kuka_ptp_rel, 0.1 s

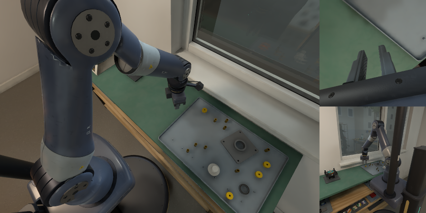R joints 0 41 93 1 46 35, 500 2 107, 0 1 -100, -58 -82 -1, 24. Torso joints 557. Base. Camera 219 -229 691, 32 40 -86, 70 -71 -7

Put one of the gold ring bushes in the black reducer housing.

PTP_REL {A1 3.68, A2 -0.01, A3 0.66, A4 -0.10, A5 -0.86, A6 -5.99}
